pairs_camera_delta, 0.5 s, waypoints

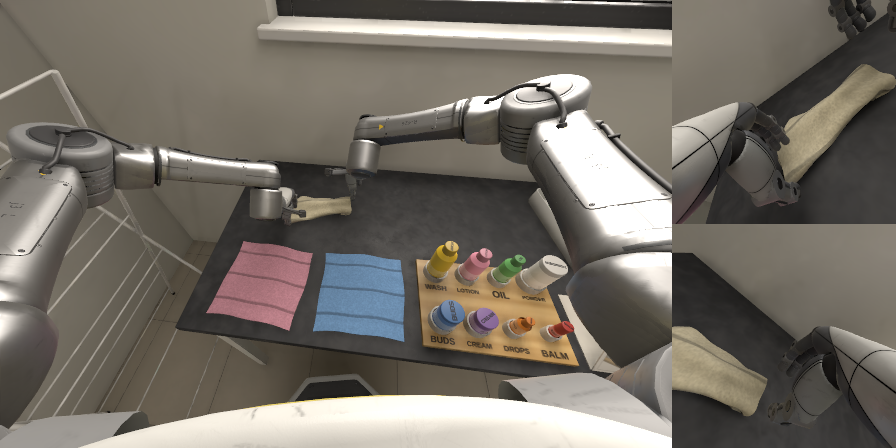R 53 -116 830, 0 61 79, 3 -79 61, 48, tips 13 19 134, 25 83 136, 6 83 135, -12 84 131. L -153 -35 842, 0 51 86, -3 86 -51, 56, tips 13 -15 134, 25 -87 136, 6 -87 135, -11 -88 131. Base. Head -4 52. Camera 693, 0 -61 -79

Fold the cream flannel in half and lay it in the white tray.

R: position x=-27 y=+3 z=+48 rotation rx=+0.3 ry=+0.0 rz=+0.1 grip=+1 thumb thumb_x=+0 thumb_y=+0 thumb_z=+0 index index_x=+0 index_y=+0 index_z=+0 middle middle_x=+0 middle_y=+0 middle_z=+0 ring ring_x=+0 ring_y=-1 ring_z=+0 | L: position x=+2 y=-12 z=+4 rotation rx=-2.5 ry=-2.7 rz=-3.7 grip=+1 thumb thumb_x=+0 thumb_y=+0 thumb_z=+0 index index_x=+0 index_y=+0 index_z=+0 middle middle_x=+0 middle_y=+0 middle_z=+0 ring ring_x=+0 ring_y=+0 ring_z=+0 | base forward=+0 left=+0 turn_left=+0.0
